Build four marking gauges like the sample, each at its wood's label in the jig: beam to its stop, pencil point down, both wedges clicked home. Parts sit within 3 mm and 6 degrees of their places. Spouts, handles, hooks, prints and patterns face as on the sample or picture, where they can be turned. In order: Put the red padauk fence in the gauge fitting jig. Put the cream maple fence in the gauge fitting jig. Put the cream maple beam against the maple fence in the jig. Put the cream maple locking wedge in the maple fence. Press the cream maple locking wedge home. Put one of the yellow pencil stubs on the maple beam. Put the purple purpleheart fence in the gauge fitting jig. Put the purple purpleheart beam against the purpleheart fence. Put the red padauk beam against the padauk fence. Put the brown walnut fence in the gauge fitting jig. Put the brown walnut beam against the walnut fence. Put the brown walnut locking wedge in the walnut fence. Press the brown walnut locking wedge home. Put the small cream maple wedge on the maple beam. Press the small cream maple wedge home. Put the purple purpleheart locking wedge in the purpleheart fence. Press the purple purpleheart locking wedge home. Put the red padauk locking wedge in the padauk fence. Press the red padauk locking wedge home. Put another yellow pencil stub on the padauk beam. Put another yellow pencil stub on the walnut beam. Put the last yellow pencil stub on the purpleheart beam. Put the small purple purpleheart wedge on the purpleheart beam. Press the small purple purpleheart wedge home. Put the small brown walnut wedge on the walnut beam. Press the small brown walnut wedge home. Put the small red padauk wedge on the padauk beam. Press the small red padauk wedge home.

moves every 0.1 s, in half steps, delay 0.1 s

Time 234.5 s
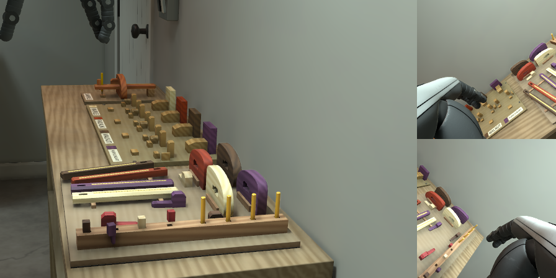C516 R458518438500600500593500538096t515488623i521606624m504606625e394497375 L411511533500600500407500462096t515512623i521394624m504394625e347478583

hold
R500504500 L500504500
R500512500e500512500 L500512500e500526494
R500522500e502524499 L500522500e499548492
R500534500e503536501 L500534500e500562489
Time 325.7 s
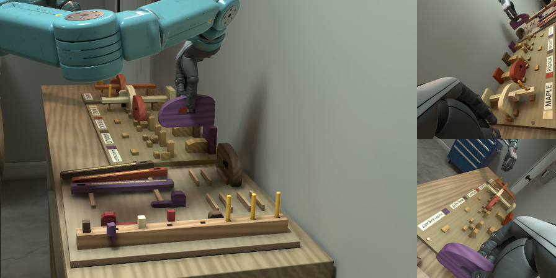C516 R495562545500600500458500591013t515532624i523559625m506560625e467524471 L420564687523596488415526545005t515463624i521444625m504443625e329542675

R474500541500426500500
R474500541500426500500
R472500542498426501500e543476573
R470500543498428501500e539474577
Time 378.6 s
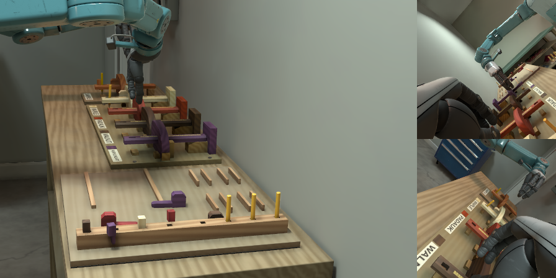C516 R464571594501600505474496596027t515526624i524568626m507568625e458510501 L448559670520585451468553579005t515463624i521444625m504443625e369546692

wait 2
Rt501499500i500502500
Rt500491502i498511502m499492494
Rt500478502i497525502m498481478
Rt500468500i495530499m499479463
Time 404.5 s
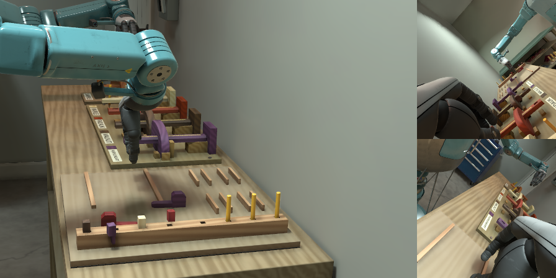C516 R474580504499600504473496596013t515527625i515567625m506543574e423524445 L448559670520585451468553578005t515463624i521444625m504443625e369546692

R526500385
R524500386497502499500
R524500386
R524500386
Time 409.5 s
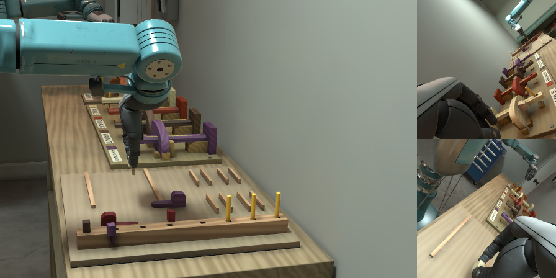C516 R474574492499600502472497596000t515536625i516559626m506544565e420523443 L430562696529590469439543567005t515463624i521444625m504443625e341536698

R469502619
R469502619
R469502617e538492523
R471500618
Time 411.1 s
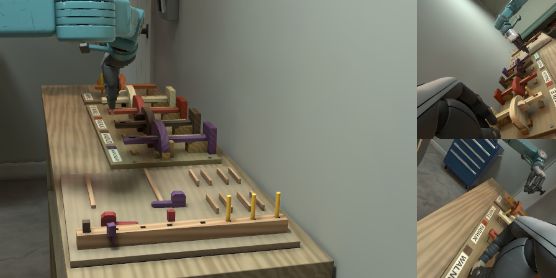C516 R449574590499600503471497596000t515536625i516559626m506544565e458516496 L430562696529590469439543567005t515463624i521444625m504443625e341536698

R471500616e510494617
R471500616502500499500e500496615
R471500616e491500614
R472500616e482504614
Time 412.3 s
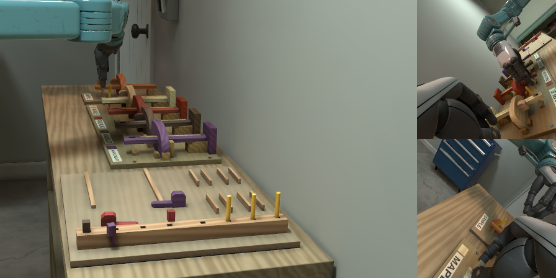C516 R433577652499600503470497595000t515536625i516559626m506544565e443526557 L430562696529590469439543567005t515463624i521444625m504443625e341536698

R501502502
hold
hold
R510502502500498500500 L511506491503500503500
R517502504 L526512478507500506500
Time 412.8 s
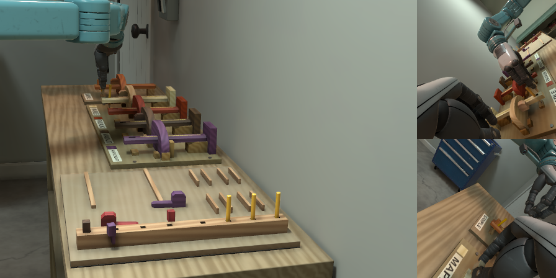C516 R433577652499600503470497595000t515536625i516559626m506544565e443526557 L430562696529591469439542567005t515463624i521444625m504443625e342536698

R514506503499498498500 L548524460511502511500
R507508501 L566534446514502514500
R500512500 L582542436518504516500
R500512500 L589544428520504518500
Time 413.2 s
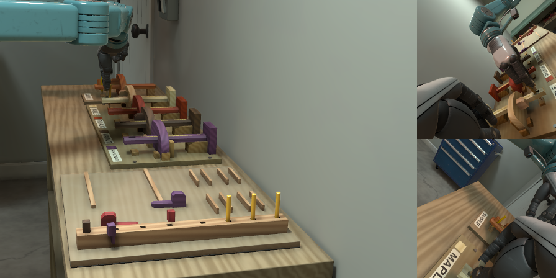C516 R436579653500600503469498595000t515536625i516559626m506544565e442528558 L441568687521595476437531571005t515463624i521444625m504443625e354542697

R500510500 L592544425523502519500e600514475
R503508501 L590544425523502519500e604506468
R503510501 L586542431521502515500e603504461
R503512501501502502500 L578540437519502514500
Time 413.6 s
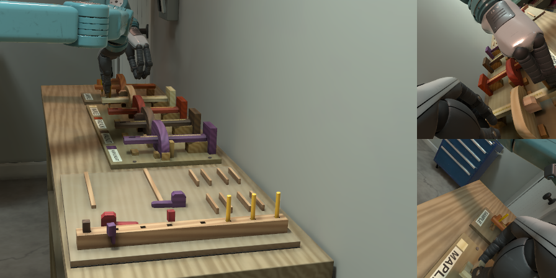C516 R436581653500600503469498595000t515536625i516559626m506544565e442529558 L459577672507599491436511576005t515463624i521444625m504443625e376544690

R501510502 L557530455514502512500
R500508500t501505498i501495498 L535518470509502507500
Rt500502500i500498500 L516508487
Rt500499500i500501500
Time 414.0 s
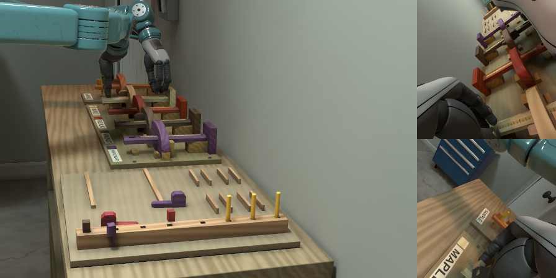C516 R436583653499600503470497595000t516536624i516559625m506544565e442530558 L469583664499600500437499577005t515463624i521444625m504443625e387544684

Rt500499500i500501500
Rt500498500i500502500
Rt500498500i500502500
Rt500494500i499505500m500500502
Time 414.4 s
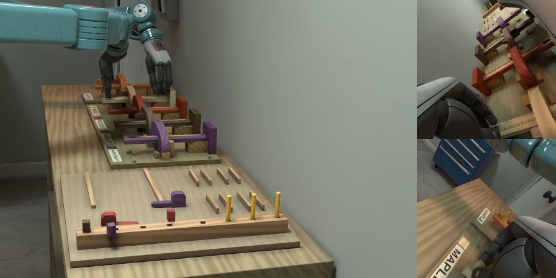C516 R436583653499600503470497595003t515534625i516561626m506544565e442530558 L470583664500600500437500577005t515463624i521444625m504443625e387544684

Ri499504500m500499505
Rm500500504
Rm500501504
Rm500501504
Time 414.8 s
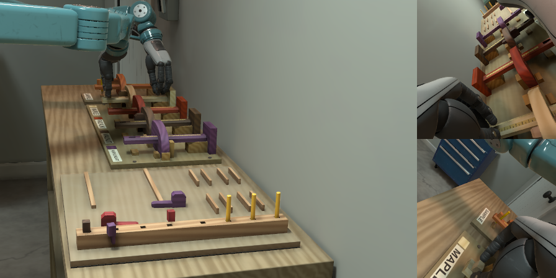C516 R436583653499600503470497595010t515529625i515565626m506543569e442530558 L470583664500600500437500577005t515463624i521444625m504443625e387544684

Rm500500502
Rm500500502
Rm500500502
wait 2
R500490500m500500501 L500502500
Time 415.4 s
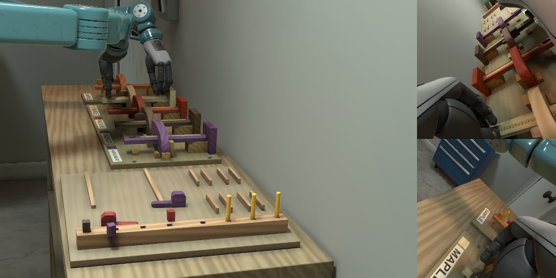C516 R436583653499600503470497595011t515529625i515565626m506544574e442530558 L470583664500600500437500577005t515463624i521444625m504443625e387544684

R499482503 L500504500
R496480510 L500510500
R490484517 L500512500
R490490522 L500510500
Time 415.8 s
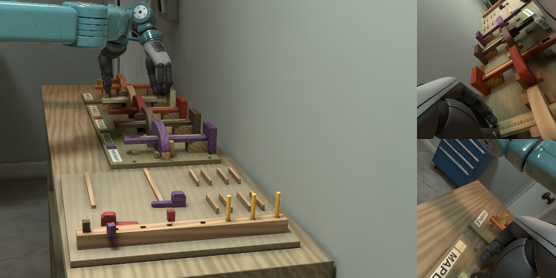C516 R435579655499600503470497595011t515529625i515565626m506544574e440528560 L470584664500600500437500577005t515463624i521444625m504443625e387545684

R491496519502500499500 L500508500
R494502511
R500504504 L498510501
R503508501 L498512501
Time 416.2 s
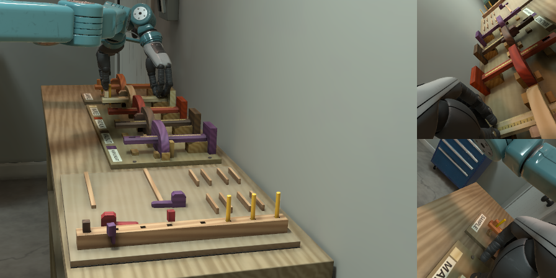C516 R433579657500600504470496595011t515529625i515565626m506544574e438529562 L470585664501600500437500577004t515463624i521444625m504444624e387545684

R502512499 L497514503
R502516499 L497518503m500498502
R501522497 L497522503
R501528497 L495526504m500497502
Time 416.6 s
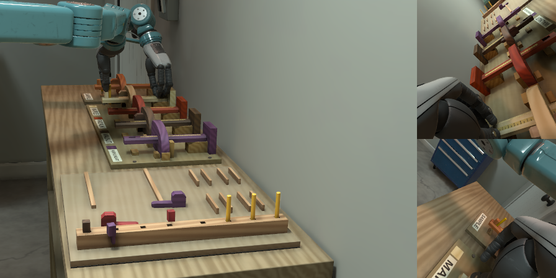C516 R434580657500600504470496595010t515530624i515565626m506544574e438529562 L470585664501600500437501577004t515464624i521444625m504445624e387546684

R503534497t500499500 L496530506m499497503
R504536498 L496532506m499496503
R504536500t500496501 L496534506
Rt501494502 L497534508m500495504
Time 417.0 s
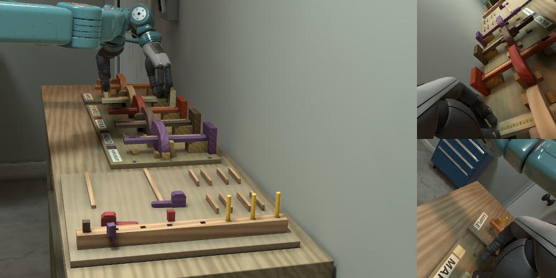C516 R434581656500600504470496595006t515533622i515565626m506544574e438530562 L470585663502600500437501577004t514464624i521444625m504445624e386546684

R503532503t501493503
R502524506t501492503 L497528508t501499501
R502514506t501491503 L498522505t501499501m500494505
R500502506t501491503 L498514505
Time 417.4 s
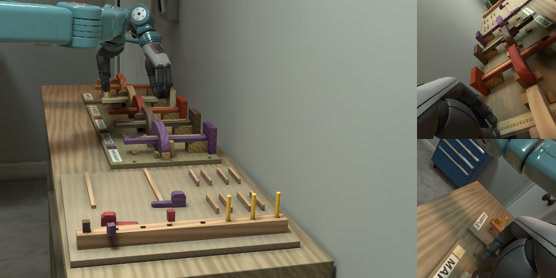C516 R433580657500600503470497595009t515531624i515565626m506544574e438529562 L470585664502600500437501577004t515463625i521444625m504444624e386546684

R500492506t501492502 L499508503t501500500
R502484504 L499502503m500494504
R501476502t500499500 L498494501
R500470500t500504499e504476498 L500484500m499494503
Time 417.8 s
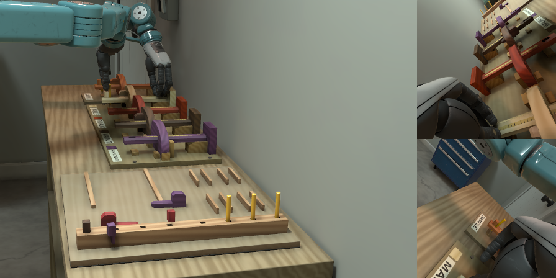C516 R433577657500600503470497595016t516524626i515565626m506544574e438528562 L469584664500600500437500577005t516463625i521444625m504442627e387545684

R502468499 L502476499t500501500
R502474499t500504499 L500476500m500502498
R500482500 L500484500m500504497
R498490501 L500492500m500504497
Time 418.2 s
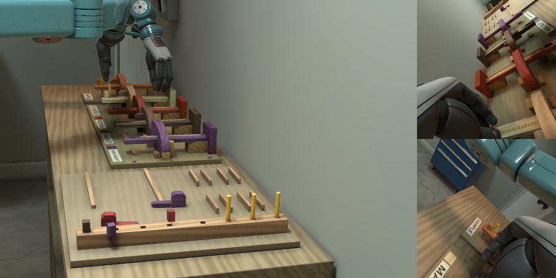C516 R434572657500600504470496595011t516528625i515565626m506544574e438524562 L470579664500600500437500577006t516463625i521444625m504441627e387543684

hold
R500500500 L500500500
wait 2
R505502487500508500500
R512504471500518500500
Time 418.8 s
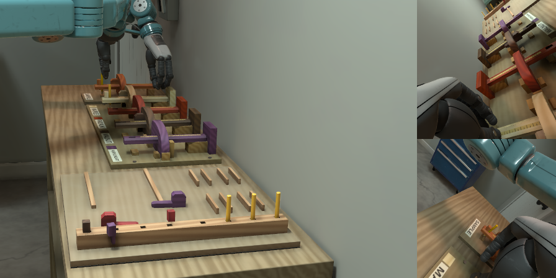C516 R433571657500600504470496595011t516529624i515565626m506544574e440524561 L470579664500600500437500577005t516463625i521444625m504443625e387543684

R524506442500532500500
R530508416499544503500e564492410
R536508398501554502500e563500396
R540508392501560502500e551494399
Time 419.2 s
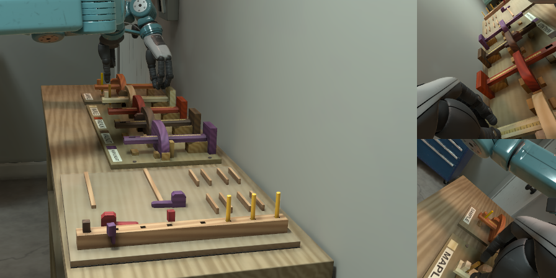C516 R439572644500600503495497600011t516529624i515565626m506544574e452522544 L470579664500600500437500577005t516463625i521444625m504443625e387543684

R539506391500562500500
R538508389498562501500t500498500i500502500
R540508388498562501500t500497500i500503500
R542510387498564501500
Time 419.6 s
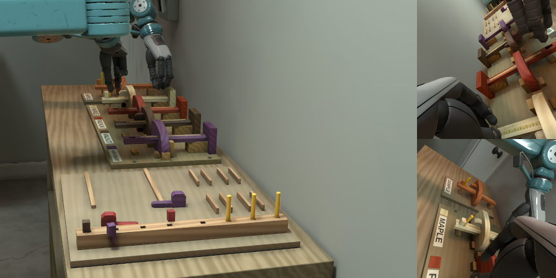C516 R447574621502600504538496592012t516528624i515566626m506544574e458519524 L470579664500600500437500577005t516463625i521444625m504443625e387543684

R540510388499564503500e510498424
R540510388499562503500e505496429
R542508387496562502500e502498432
R542510387496564502500e498502438
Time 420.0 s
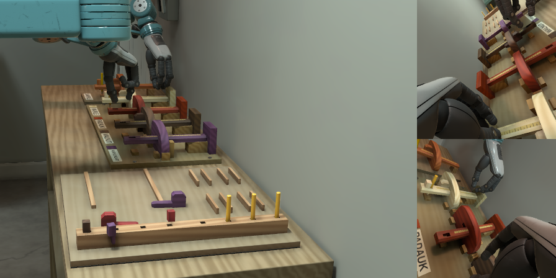C516 R456575597503600503574496567015t515526624i515568626m506544574e460519508 L470579664500600500437500577005t516463625i521444625m504443625e387543684

R542510387498564501500e494504440
R540510388498562501500e493504436
R542510387496562502500e490506439
R542512387496564502500e488506440
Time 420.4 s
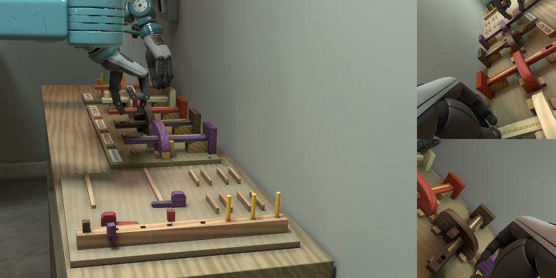C516 R464577574503600502596496528015t515526624i515568626m506544574e458520494 L470579664500600500437500577005t516463625i521444625m504443625e387543684

R542510387498564501500e484506442
R542510387498564501500e482508442
R543510389498562501500e480508441
R543510389499562503500e477506445
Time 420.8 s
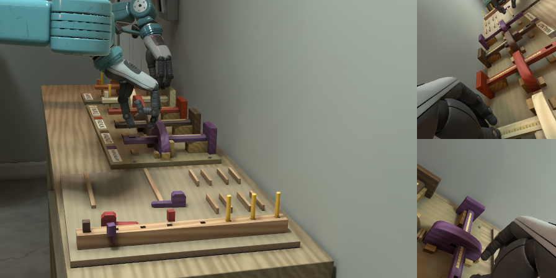C516 R473579551503600500598497482015t515526624i515568626m506544574e454522481 L470579664500600500437500577005t516463625i521444625m504443625e387543684

R542508387499562503500e474506448
R542508387498562501500e474508452
R542508387498562501500e474506452
R543510389498562501500e475504461
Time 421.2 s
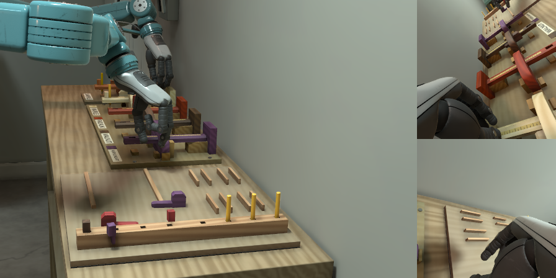C516 R482580527502600499581498442015t515526624i515568626m506544574e448523470 L470579664500600500437500577005t516463625i521444625m504443625e387543684

R543508389500562500500e476504462
R541508390499562498500e479504470
R539508395500558500500e481504475
R535506407500552500500
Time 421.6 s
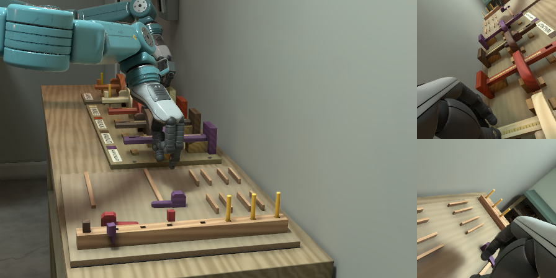C516 R490582504501600499548498412015t515526624i515568626m506544574e444524463 L470579664500600500437500577005t516463625i521444625m504443625e387543684

R525504431498538501500
R515504457497524499500
R508502482499510498500
hold
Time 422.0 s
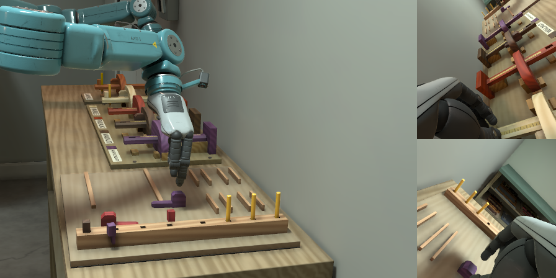C516 R495583491500600498525498403015t515526624i515568626m506544574e442525462 L470579664500600500437500577005t516463625i521444625m504443625e387543684

R500500500500500500500
R500500500
hold
R500504500
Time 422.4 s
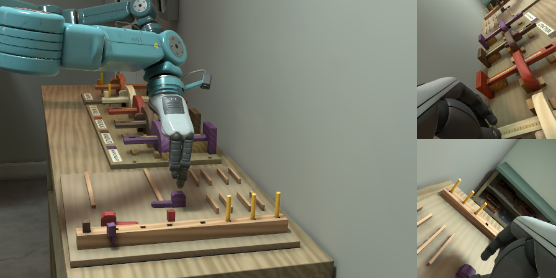C516 R495583491500600498524498403015t515526624i515568626m506544574e442525462 L470579664500600500437500577005t516463625i521444625m504443625e387543684

R500510500
R503520501
R503530501
R500532500
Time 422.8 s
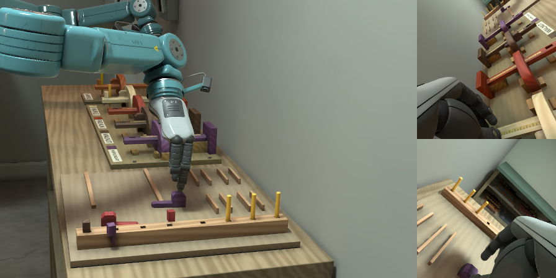C516 R495586491500600498524498403015t515526624i515568626m506544574e443526462 L470579664500600500437500577005t516463625i521444625m504443625e387543684

R500526500
R500516500
hold
hold
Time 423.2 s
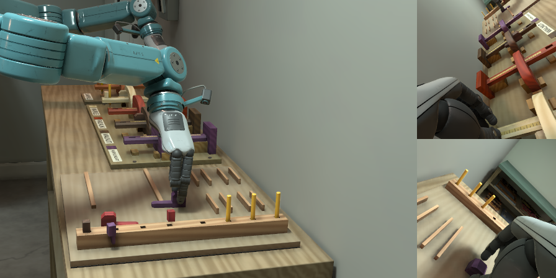C516 R495591491500600498524498403015t515526624i515568626m506544574e443527462 L470579664500600500437500577005t516463625i521444625m504443625e387543684

Rt500504500i500495500
Rt500506500i500493500
Ri500493500
Rt500505500i501493500
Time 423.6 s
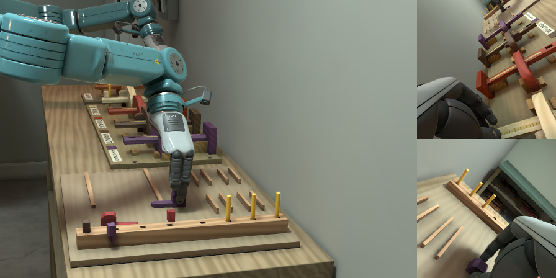C516 R495591491501600498524498403007t516531624i515562626m506544574e443527462 L470579664500600500437500577005t516463625i521444625m504443625e387543684

Rt500504500i501493500
Rt500505500
Rt500503499i501495498m500500499
Rt500506498i501492497m500500497
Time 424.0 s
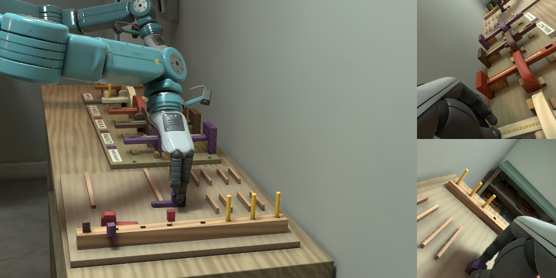C516 R495591491501600498524498403004t516532625i516559627m506544574e443527462 L470579664500600500437500577005t516463625i521444625m504443625e387543684

Ri501492497
Rt500509498i501491498m500500497
Rm500500497
hold
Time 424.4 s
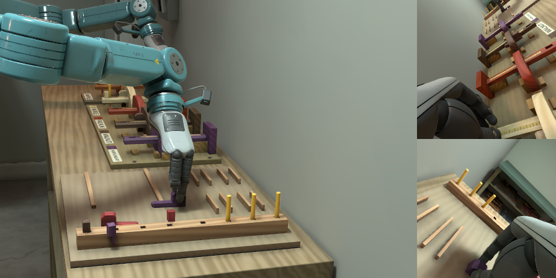C516 R495591491501600498524498403003t515533625i516558626m506544570e443527462 L470579664500600500437500577005t516463625i521444625m504443625e387543684

Rt501508498i501491497m500500497
hold
R500492500m500500497 L499490492497500499500
R498478501500498500500 L498472479494502496500
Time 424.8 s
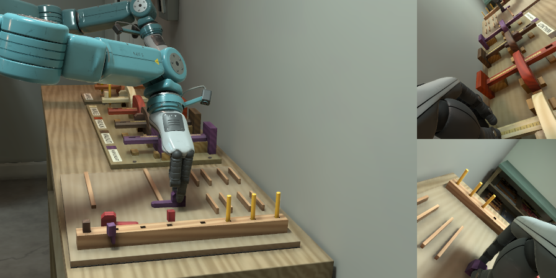C516 R495590491500600498524498403003t515532625i516557626m507544567e443527462 L470578663500600500437500577005t516463625i521444625m504443625e387543684

R497454508500490500500m500500497 L498448453488508492500
R492428518500478500500e490470487 L496426424481512486500
R485422532498460501500e487466484 L494426398475516482500
R480434545498444501500 L494446388473518481500
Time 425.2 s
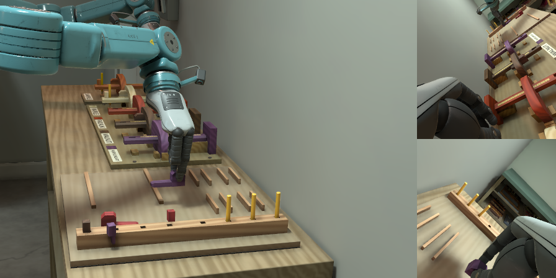C516 R494578495501600498539498408003t515532625i516557626m507544564e441522460 L469565649509599487443515581005t516463625i521444625m504443625e387543684

R477458553500434500500 L494470381470520480500e506526489
R476482558500430500500 L496486380468520481500
R476496558500428500500 L495492385469518483500
R476500558501428502500 L496492391470518486500
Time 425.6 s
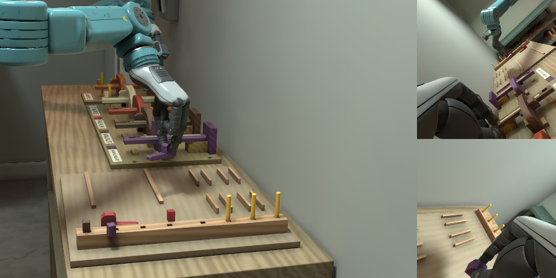C516 R489572506502600498578497438003t515532625i516557626m507544564e437521456 L468560623518592465458539582005t516463625i521444625m504443625e389550681

R474500558501428502500 L497494410474514489500
R476500558500428500500e482496484 L499496435482510492500
R476500558500428500500e482496484 L499498466490506496500
R476500558503428501500e484498487 L499500487
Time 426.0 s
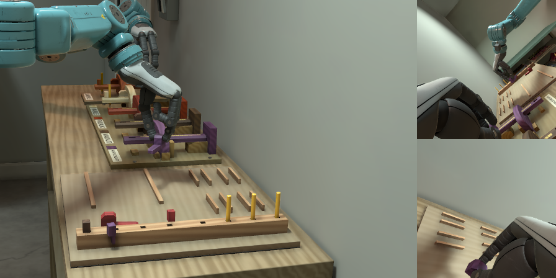C516 R484572518502600499599498485003t515532625i516557626m507544564e434521453 L468559608520585452467552579005t516463625i521444625m504443625e391556675

R474500558503428501500
R474500556500428500500
R476500556500428500500 L500498500
R476500558501428502500
